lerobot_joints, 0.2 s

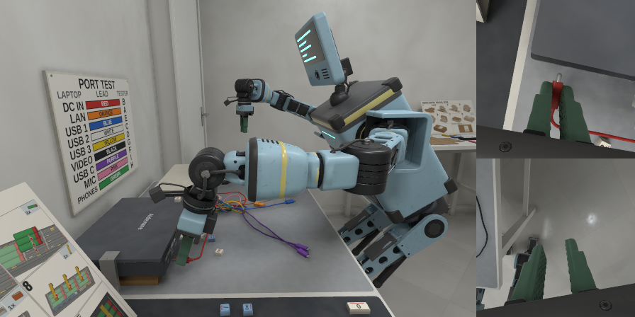R joints 147 49 -90 99 -73 102 -148, 511 -260 207, 3 2 -100, 35 -94 0, 23. L joints 124 60 -88 60 89 -74 1, 649 550 57, 32 0 -95, 0 -100 0, 10. Torso joints 302. Base. Camera 513 1049 398, 2 -97 -25, -100 -2 -3
{"right_j1.pos": 146.7, "right_j2.pos": 48.7, "right_j3.pos": -90.2, "right_j4.pos": 99.4, "right_j5.pos": -72.8, "right_j6.pos": 102.4, "right_j7.pos": -147.8, "right_grip.pos": 21, "left_j1.pos": 124.3, "left_j2.pos": 59.7, "left_j3.pos": -87.5, "left_j4.pos": 60.3, "left_j5.pos": 88.8, "left_j6.pos": -73.9, "left_j7.pos": 0.6, "left_grip.pos": 9, "t1.pos": 302.4, "forward.pos": 0.0, "left.pos": 0.0, "turn_left.pos": 0.0}

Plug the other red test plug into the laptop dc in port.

{"right_j1.pos": 146.7, "right_j2.pos": 48.7, "right_j3.pos": -90.2, "right_j4.pos": 99.4, "right_j5.pos": -72.8, "right_j6.pos": 102.4, "right_j7.pos": -147.7, "right_grip.pos": 21, "left_j1.pos": 124.0, "left_j2.pos": 58.8, "left_j3.pos": -87.2, "left_j4.pos": 58.5, "left_j5.pos": 89.4, "left_j6.pos": -73.9, "left_j7.pos": -0.4, "left_grip.pos": 0, "t1.pos": 302.4, "forward.pos": 0.1, "left.pos": 0.0, "turn_left.pos": 0.0}
